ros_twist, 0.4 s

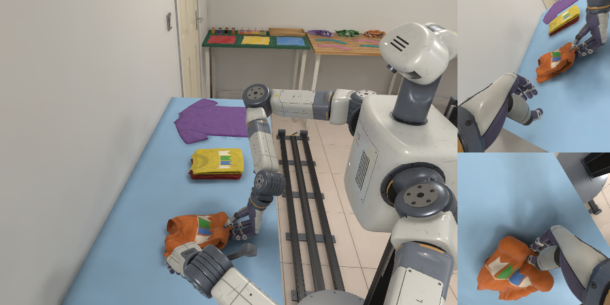R 468 -42 30, 85 14 -50, -50 -8 -86, 0, tips 16 37 125, 22 51 126, 4 50 126, -13 47 121, -28 49 110. L 539 215 131, 7 -12 -99, -53 84 -14, 33, tips 14 -23 124, 21 -71 125, 4 -71 125, -13 -72 122, -28 -73 109. Base. Camera 424 711 816, 5 -83 -55, -100 -7 1

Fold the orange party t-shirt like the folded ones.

right_twist: {linear: {x: 0.006, y: -0.004, z: 0.012}, angular: {x: 0.00, y: 0.00, z: 0.00}}
right_gripper: {position: 0.008}
right_thumb: {thumb_x: -0.003, thumb_y: -0.055, thumb_z: 0.015}
right_index: {index_x: 0.002, index_y: 0.049, index_z: 0.009}
right_middle: {middle_x: -0.001, middle_y: 0.038, middle_z: 0.004}
right_ring: {ring_x: -0.001, ring_y: 0.032, ring_z: 0.000}
right_little: {little_x: 0.000, little_y: 0.029, little_z: 0.000}
left_twist: {linear: {x: 0.000, y: 0.000, z: 0.000}, angular: {x: 0.00, y: 0.00, z: 0.00}}
left_gripper: {position: 0.033}
left_thumb: {thumb_x: 0.000, thumb_y: 0.000, thumb_z: 0.000}
left_index: {index_x: 0.000, index_y: 0.000, index_z: 0.000}
left_middle: {middle_x: 0.000, middle_y: 0.000, middle_z: 0.000}
left_ring: {ring_x: 0.000, ring_y: 0.000, ring_z: 0.000}
left_little: {little_x: 0.000, little_y: 0.000, little_z: 0.000}
cmd_vel: {linear: {x: 0.000, y: 0.000}, angular: {z: 0.000}}
